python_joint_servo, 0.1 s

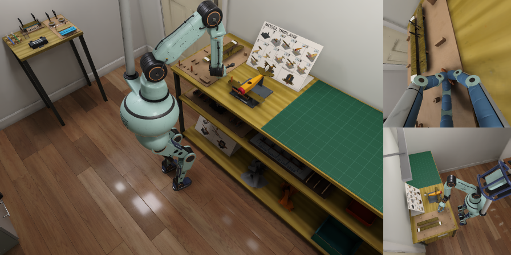R joints 9 43 128 123 50 2, 459 80 825, 52 56 -64, -44 -47 -76, 1, tips 0 -7 146, 8 3 147, -10 4 147. Torso joints 277. Base. Camera -410 -1110 2016, 30 57 -77, 86 -51 -4
arm.servo_j([0.162, 0.748, 2.240, 2.140, 0.878, 0.037])
arm.gripper.move(0.001)
arm.move_thumb(0.000, -0.007, 0.146)
arm.move_index(0.008, 0.003, 0.147)
arm.move_middle(-0.010, 0.004, 0.147)
torso.move(0.277)
base.move(0.000, 0.000, 0.000)

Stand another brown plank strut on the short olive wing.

arm.servo_j([0.162, 0.730, 2.246, 2.133, 0.872, 0.049])
arm.gripper.move(0.000)
arm.move_thumb(0.000, -0.004, 0.144)
arm.move_index(0.000, 0.000, 0.142)
arm.move_middle(-0.001, 0.001, 0.142)
